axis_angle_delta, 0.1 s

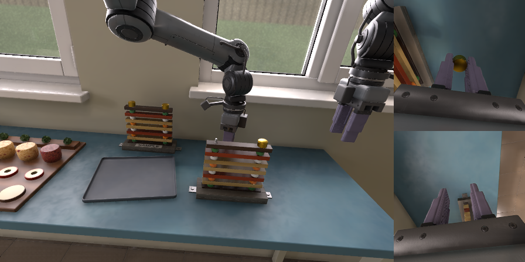R 276 -248 224, 0 0 -100, -100 -1 0, 38. L 404 7 90, 0 0 -100, 95 -31 0, 24. Base. Camera -188 110 429, 89 0 -45, 4 -100 6

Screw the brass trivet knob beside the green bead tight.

right position: 0.0 0.0 0.0
left position: -1.3 0.6 2.0; rotation: 0.00 0.00 1.00 9.0; gripper: 0.0
base: 0.0 0.0 0.0
